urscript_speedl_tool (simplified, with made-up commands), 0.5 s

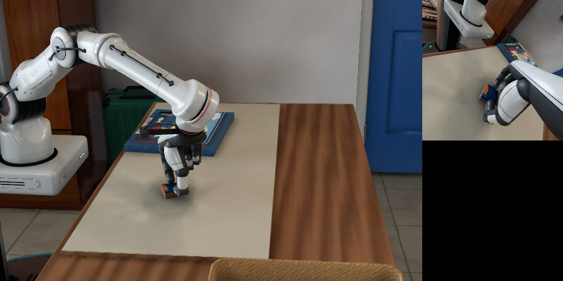R -108 674 1387, 0 100 0, -31 0 95, 24, tips 23 33 155, 24 96 157, 9 62 100, -14 58 89, -30 56 80. Base. Camera 697, -1 37 93, 100 3 0

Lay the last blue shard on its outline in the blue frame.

speedl(in_tool([-0.001, 0.001, -0.003, 0.00, 0.00, 0.00]), a=5)
rq_move(207)
set_thumb([-0.002, -0.017, 0.004])
set_index([-0.002, 0.015, 0.004])
set_middle([0.000, 0.000, 0.002])
set_ring([0.001, 0.000, 0.001])
set_little([-0.001, -0.002, 0.002])
set_base([0.000, 0.000, 0.000])
